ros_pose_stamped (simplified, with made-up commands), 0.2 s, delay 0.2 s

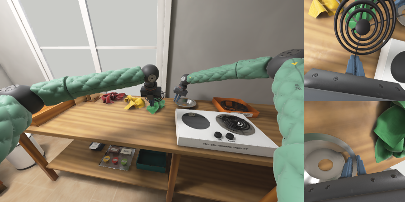R 877 -469 43, 13 28 -95, 41 86 31, 14. L 677 -186 158, 27 -13 -95, -43 -90 0, 2. Base. Camera 151 -31 463, 85 -25 -46, -28 -96 0
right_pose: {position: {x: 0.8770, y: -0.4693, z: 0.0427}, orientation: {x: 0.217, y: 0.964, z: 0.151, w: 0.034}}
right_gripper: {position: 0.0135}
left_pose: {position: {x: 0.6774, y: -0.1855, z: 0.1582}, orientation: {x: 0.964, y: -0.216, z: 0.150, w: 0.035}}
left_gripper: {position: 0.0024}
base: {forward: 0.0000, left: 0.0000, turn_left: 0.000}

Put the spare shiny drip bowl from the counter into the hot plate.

right_pose: {position: {x: 0.8758, y: -0.4687, z: 0.0790}, orientation: {x: 0.217, y: 0.964, z: 0.150, w: 0.035}}
right_gripper: {position: 0.0000}
left_pose: {position: {x: 0.6775, y: -0.1856, z: 0.1587}, orientation: {x: 0.964, y: -0.216, z: 0.153, w: 0.036}}
left_gripper: {position: 0.0002}
